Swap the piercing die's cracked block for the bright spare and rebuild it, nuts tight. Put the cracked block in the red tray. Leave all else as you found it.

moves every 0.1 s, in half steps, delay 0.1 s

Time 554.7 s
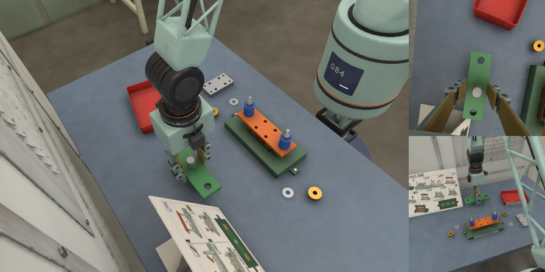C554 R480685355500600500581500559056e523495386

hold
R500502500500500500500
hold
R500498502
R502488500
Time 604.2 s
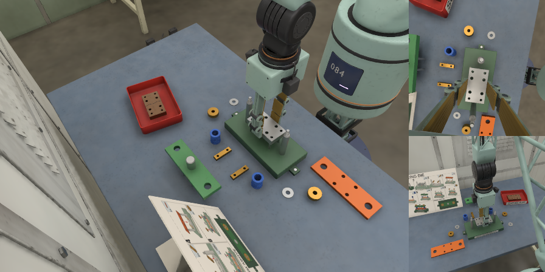C554 R533676384500600500581500559057e544474393

R500506500
R500506500
R500504500
R500506500
R500506502
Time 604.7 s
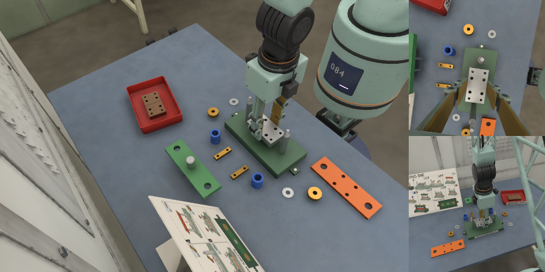C554 R533679384500600500581500559057e542477391

R500506500
R500506500
R500506500
R500506500
R500506500
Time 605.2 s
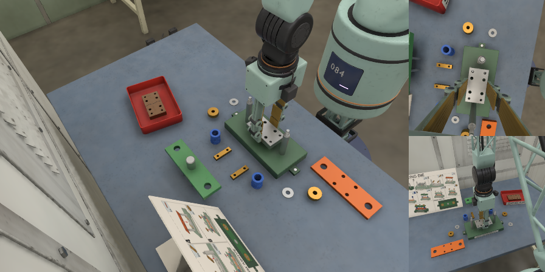C554 R533682384500600500581500559057e540479390

R500506500
R500506502
R500506502
R500506500
R500506500
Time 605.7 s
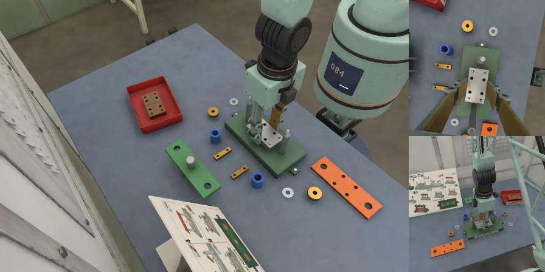C554 R533685384500600499581501559057e537482388

R500504500
hold
hold
R500504500500500500516
hold
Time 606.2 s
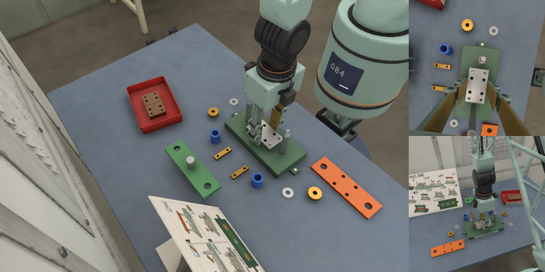C554 R533685384500600500580500559057e537483387

hold
hold
hold
hold
R500492500
R500480500
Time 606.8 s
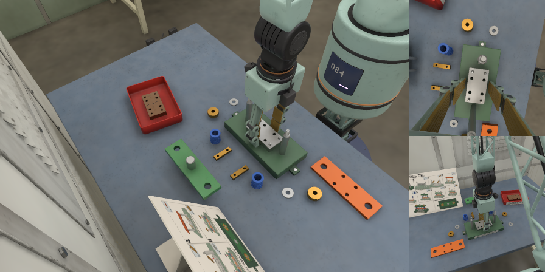C554 R533686384500600500580500559073e537483387

R500458500
R498434496
R488430483
R472444459
R451474435
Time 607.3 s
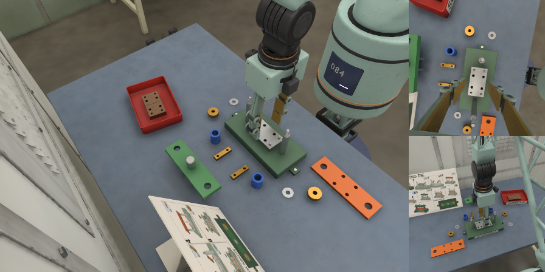C554 R531672382499600499581501559073e548471395

R439498416
R436522412
R439542416
R453556435
R467566455
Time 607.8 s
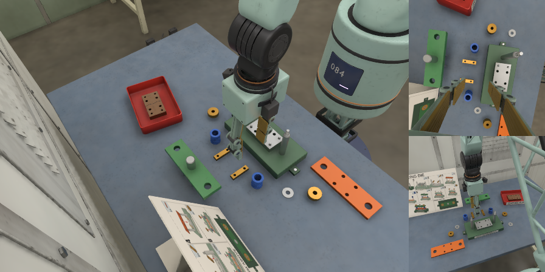C554 R517676362501600501581498559073e542481384

R483560476
R493542491
R500522498
R502510502
hold
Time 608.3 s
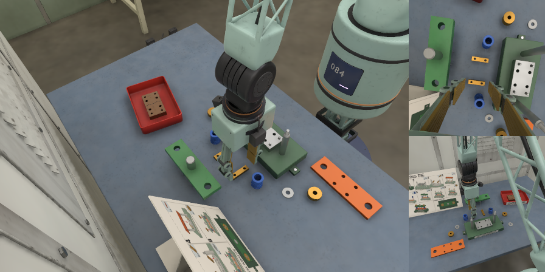C554 R513687357501600501580499559073e537489379

R500500500
hold
R498504500
R498512500
R498520500
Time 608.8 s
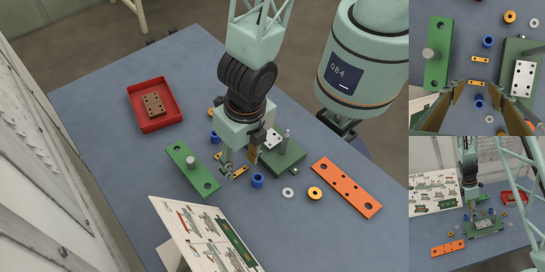C554 R513687357500600500581500559073e536489378

R500526498
R500522500
R500518500
hold
R500502500
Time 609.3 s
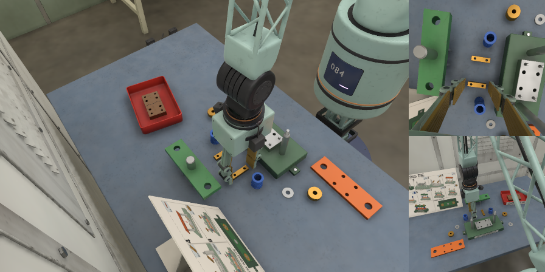C554 R513693357500600500581500559073e533493376

R500500500
R500500500500500500472
hold
hold
hold
